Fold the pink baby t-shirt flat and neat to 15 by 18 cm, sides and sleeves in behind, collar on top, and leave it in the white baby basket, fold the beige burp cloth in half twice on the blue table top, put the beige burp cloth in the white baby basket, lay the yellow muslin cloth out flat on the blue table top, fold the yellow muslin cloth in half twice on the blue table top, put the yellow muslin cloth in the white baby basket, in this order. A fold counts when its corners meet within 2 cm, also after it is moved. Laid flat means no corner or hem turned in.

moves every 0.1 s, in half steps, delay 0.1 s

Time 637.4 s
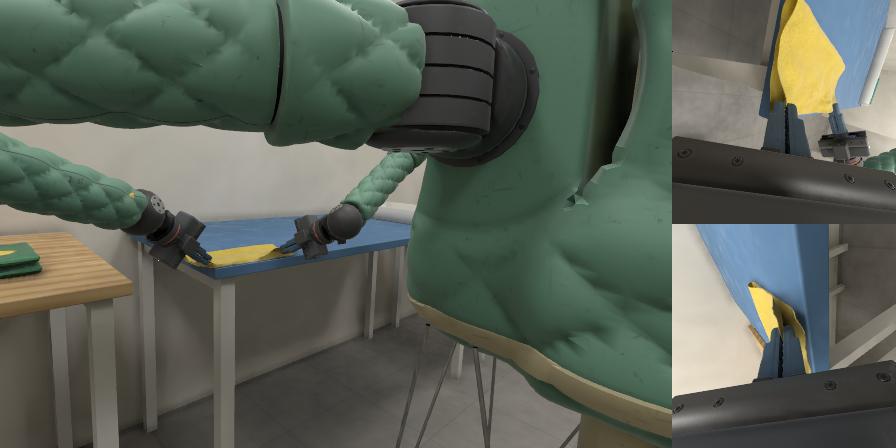C508 R468558506424546547533588466002e579471565 L429558467532558575544421543002e397484307

hold
hold
R501496502500500500510 L505494502500500500510
R501492502500500500514 L506492504500500500514
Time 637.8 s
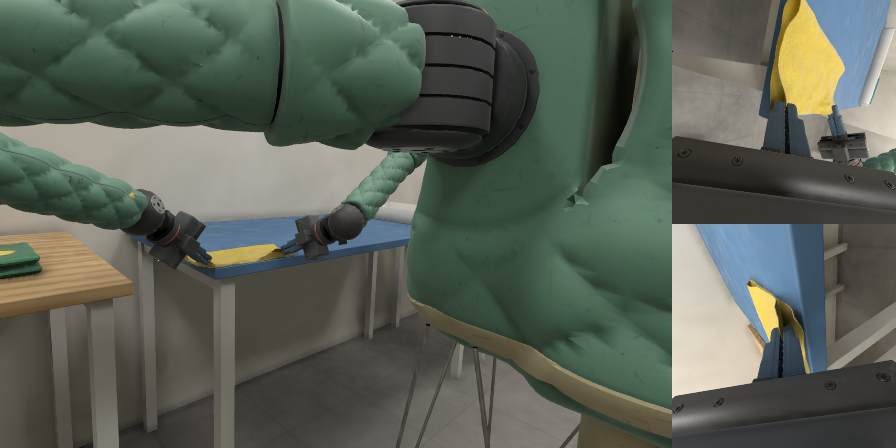C508 R468558506424546547533588467008e579471565 L429557467532558575544421543003e397484307

R501490502 L506490504
R501494502 L506492504
R504494498 L505494502
R510494493500500500503e492494497
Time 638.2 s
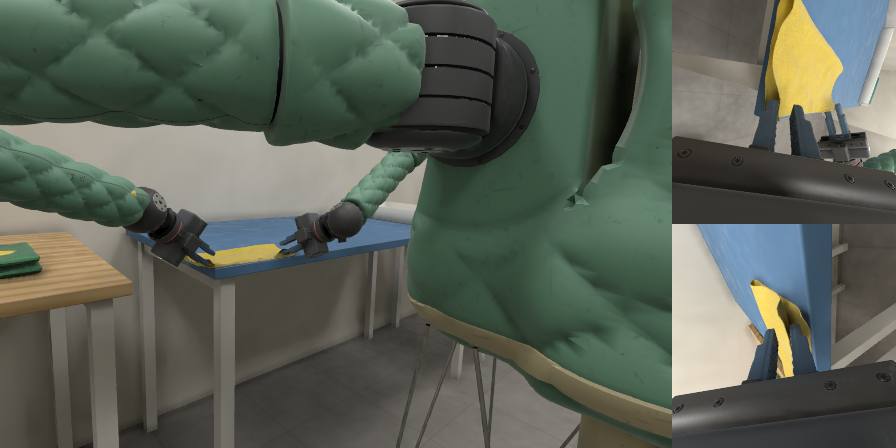C508 R468557506425546547533588466019e579470565 L430556467532558575544421543016e396483308

R514494487
R516492483500500500503
R519490480 L501496497
R518486478500500500504 L500496496500500500503
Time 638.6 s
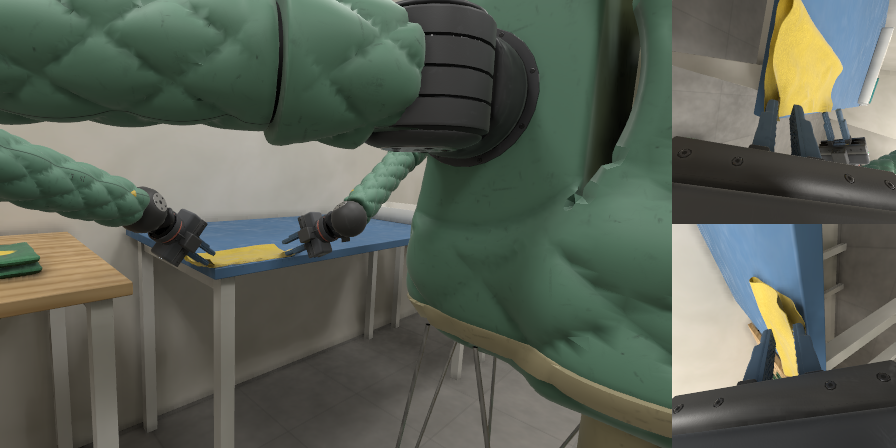C508 R471555502425546547533588466022e579469564 L430556467532558575544421543016e397483307

R512484483 L497496493
R504478485500500496503 L495496489
R491468486502498486500e475454490 L492496488
R482458484502494477504e467426482 L492494488500500500507
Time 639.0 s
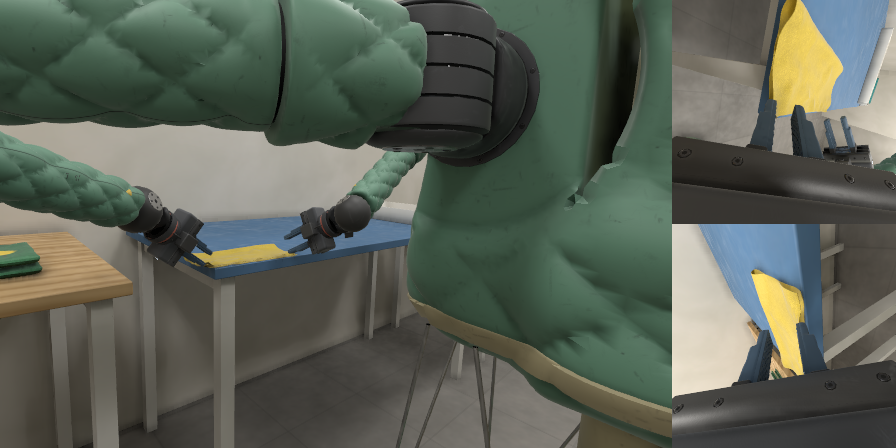C508 R471551499427549547538587467029e576464563 L428556465532558575544421543019e398484305

R475454481501492471500 L490494487
R474454482502492468500 L490494489501500502505
R472464482502490466500 L494496492
R469470482502488466505 L498496496498500501505
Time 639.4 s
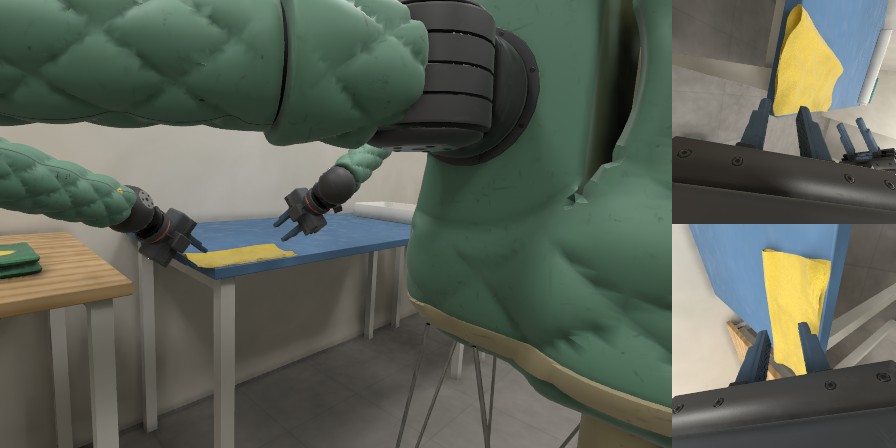C508 R465542495437565543559576472033e568446557 L425556463532558575544421543031e399484302

R467478482502488466500e449430458 L500498500
R466484485502488466500 L502498504500500500505
R464486486502486466500 L504500503
R464488486500486467504 L504502505500500500504
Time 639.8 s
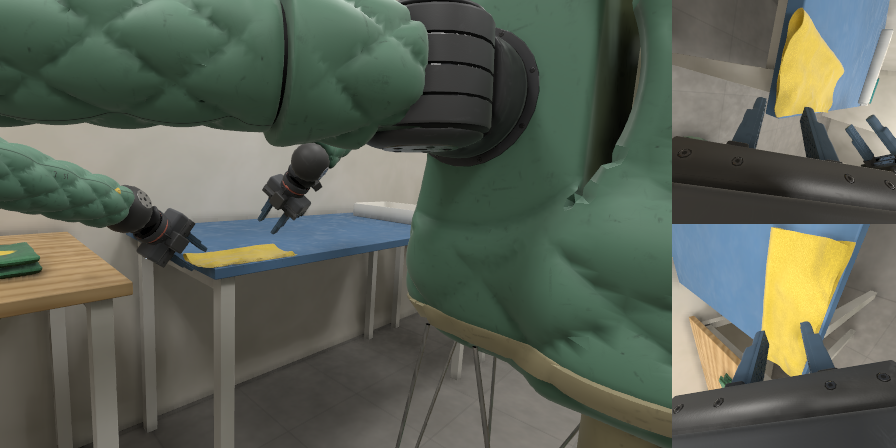C508 R457539491452579539579558480038e559431549 L425556463532558575544421543041e398485302

R463488487498484468500 L505504506
R461490488499484470500 L503504507500500500504
R462492489499484470500 L503502505
R460492490498484468503 L504502503
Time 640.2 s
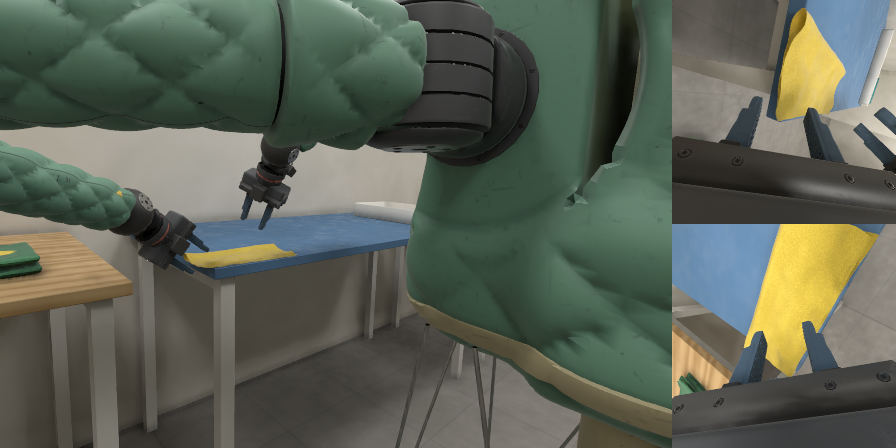C508 R448537489468589533592537490042e549425541 L425558464532558574544421543049e398485304

R463492491496482469500e447502468 L503502501
R464494490496482469500 L503500501
R465496492497482470500
R465498492495482471500
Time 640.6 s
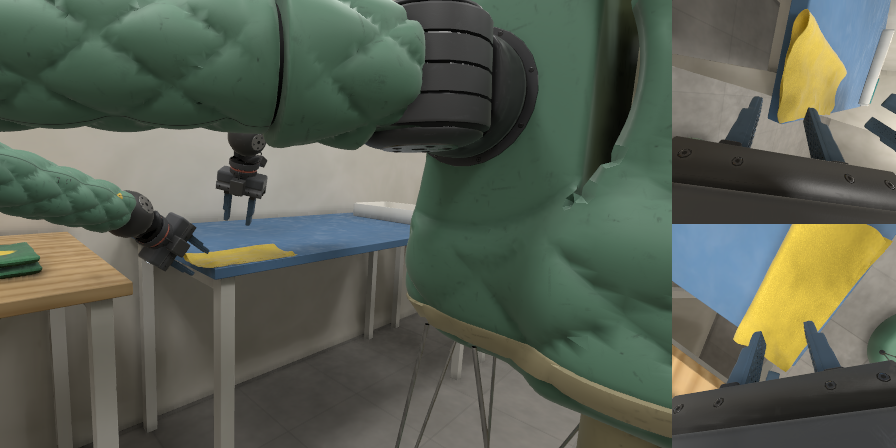C508 R439537487487595528599513502045e539425535 L425558464532558575544421543049e398485304

R466500494493482470500
R470502497493484470503
R470502497493484472500
R469504495493482472504e441542468
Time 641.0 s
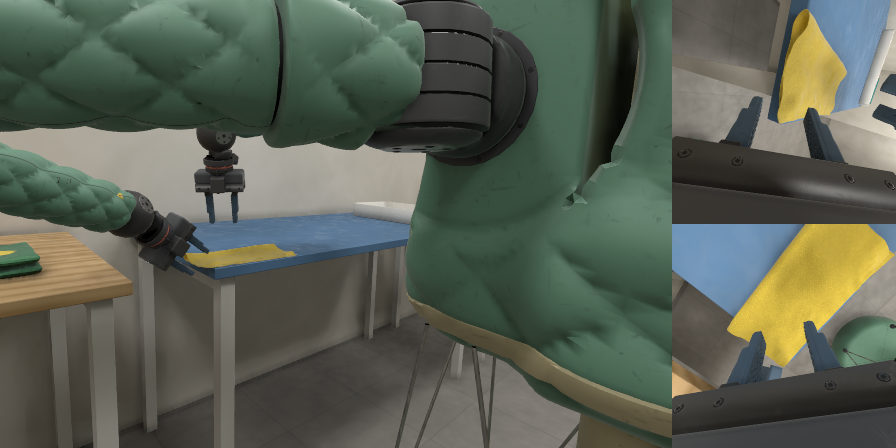C508 R431537486505597522598491515048e530432531 L425558465532558574544421543049e398485304

R469504495493482470500e439544465
R470506497491482471500e439550465
R471506499491482471500
R471508496491484471500
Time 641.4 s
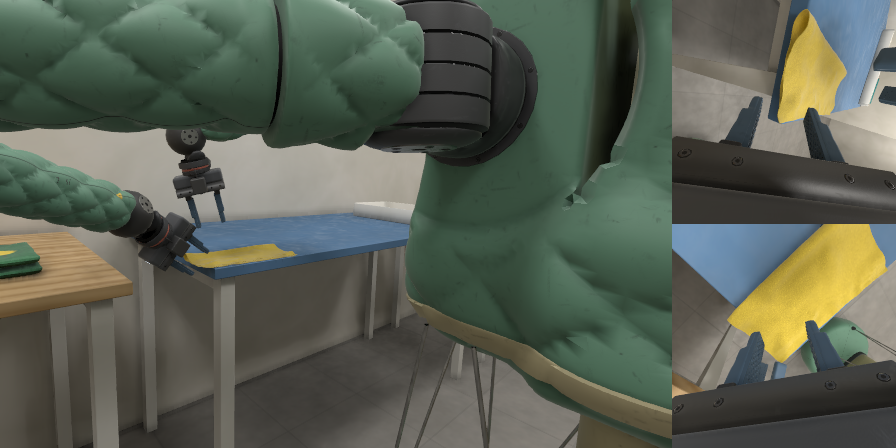C508 R424539485525595518591471530049e519440524 L425558464532558575544421543049e398485304

R472510491491484471500
R475512490492482473500
R477518489492482473500
R479524488492486475500
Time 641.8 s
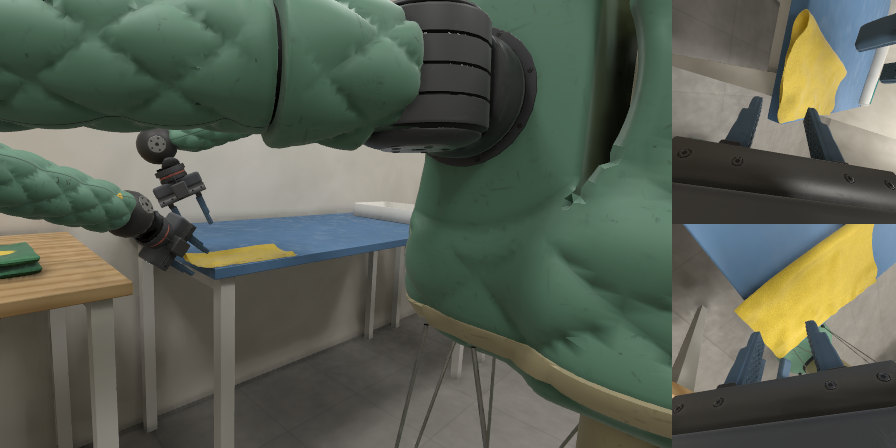C508 R417543483543589515578455544049e507451515 L425558464532558575544421543049e398485304

R482532486493486477500e442566439
R484536485494486478500e442566434
R485536487495488480500e450568437
R489534490497490484500e455566442
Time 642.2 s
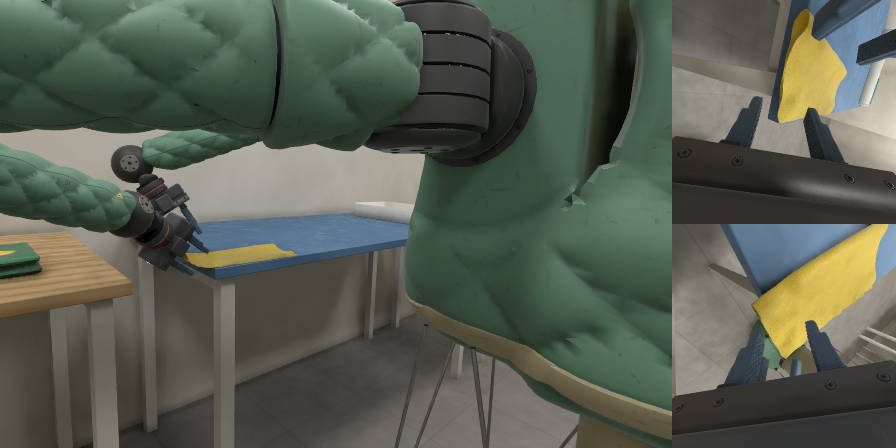C508 R412552479558580516562444554049e497462504 L425558464532558575544421543049e398485304

R492524493498492487500
R496514495498496492500
hold
R504500498
